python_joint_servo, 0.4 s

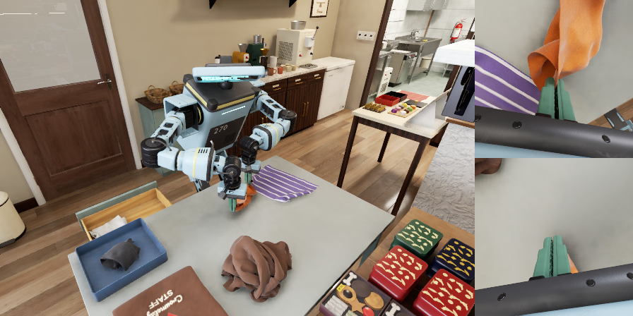R joints 112 58 -95 101 87 -83 99, 500 -331 897, 0 1 -100, -82 -57 0, 2. L joints 107 -9 -93 82 82 -87 32, 402 -135 882, 0 0 -100, -86 -50 0, 2. Torso joints 424. Base. Camera 1114 -904 1649, -61 60 -51, 70 72 0
right.servo_j([1.947, 1.017, -1.654, 1.768, 1.523, -1.446, 1.723])
right.gripper.move(0.002)
left.servo_j([1.864, -0.151, -1.630, 1.436, 1.440, -1.515, 0.553])
left.gripper.move(0.002)
torso.move(0.424)
base.move(0.000, 0.000, 0.000)

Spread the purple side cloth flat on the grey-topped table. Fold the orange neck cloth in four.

right.servo_j([1.997, 1.078, -1.636, 1.867, 1.562, -1.501, 1.862])
right.gripper.move(0.003)
left.servo_j([1.916, -0.135, -1.574, 1.484, 1.488, -1.574, 0.482])
